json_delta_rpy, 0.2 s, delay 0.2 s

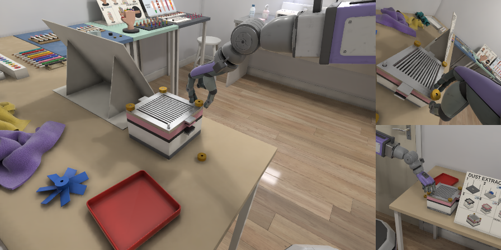R 656 -15 881, -1 2 -100, 99 -16 -1, 31, tips 15 24 122, 23 71 123, 7 70 123, -9 31 78, -18 32 70. Base. Camera 391 517 1216, 40 -71 -58, -85 -52 5

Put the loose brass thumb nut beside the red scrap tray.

{"arm": {"position": {"x": -0.1, "y": -0.3, "z": -0.1}, "rotation": {"roll": -0.1, "pitch": -0.1, "yaw": -23.0}}}
